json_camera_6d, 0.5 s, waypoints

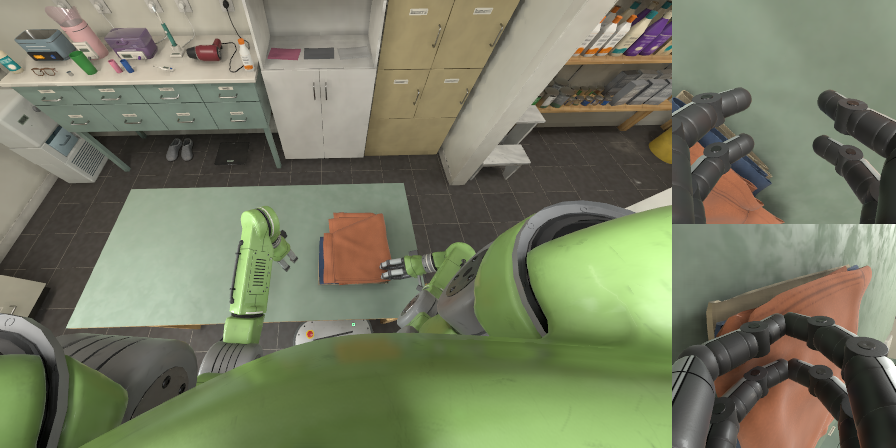R 178 177 822, -79 30 54, -62 -34 -71, 0, tips 18 -4 145, 18 5 146, -18 7 146, -18 -2 146. L -186 115 772, 0 46 89, -78 -56 29, 44, tips 18 30 147, 18 -30 147, -18 -30 146, -18 30 146. Base. Head -12 63. Camera 872, 0 -45 -89
{"right": {"position": [0.178, 0.177, 0.822], "rotation": [0.024, 0.891, -0.454, -0.617, -0.344, -0.708], "gripper": 0.000, "thumb": [0.018, -0.004, 0.145], "index": [0.018, 0.005, 0.146], "middle": [-0.018, 0.007, 0.146], "ring": [-0.018, -0.002, 0.146]}, "left": {"position": [-0.186, 0.115, 0.772], "rotation": [-0.631, 0.688, -0.358, -0.776, -0.562, 0.286], "gripper": 0.044, "thumb": [0.018, 0.030, 0.147], "index": [0.018, -0.030, 0.147], "middle": [-0.018, -0.030, 0.146], "ring": [-0.018, 0.030, 0.146]}, "base": [0.000, 0.000, 0.000], "head": [-0.202, 1.098]}

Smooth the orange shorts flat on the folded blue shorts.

{"right": {"position": [0.177, 0.166, 0.803], "rotation": [0.022, 0.890, -0.456, -0.617, -0.347, -0.707], "gripper": 0.000, "thumb": [0.018, 0.022, 0.128], "index": [0.018, -0.034, 0.117], "middle": [-0.018, -0.031, 0.119], "ring": [-0.018, 0.035, 0.117]}, "left": {"position": [-0.186, 0.115, 0.772], "rotation": [-0.631, 0.688, -0.359, -0.776, -0.562, 0.286], "gripper": 0.044, "thumb": [0.018, 0.030, 0.147], "index": [0.018, -0.031, 0.147], "middle": [-0.018, -0.030, 0.146], "ring": [-0.018, 0.030, 0.146]}, "base": [0.000, 0.000, 0.000], "head": [-0.202, 1.098]}
